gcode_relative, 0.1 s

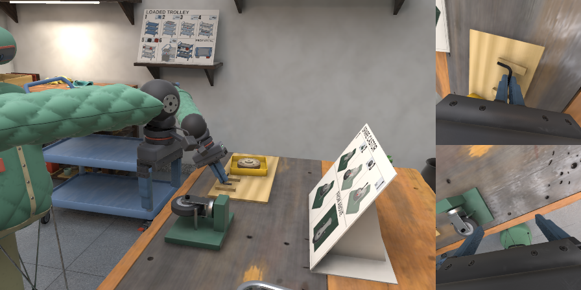R 725 9 192, 0 0 -100, 8 -100 0, 110. L 640 459 40, 48 14 -86, -83 -23 -50, 5. Camera 1207 -605 557, -46 83 -31, 87 49 1

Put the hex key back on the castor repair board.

T1 G91 G1 X0.0 Y0.1 Z0.0
T2 G91 G1 X0.6 Y0.1 Z-1.6 A0.3 B0.0 C0.2 S15.5
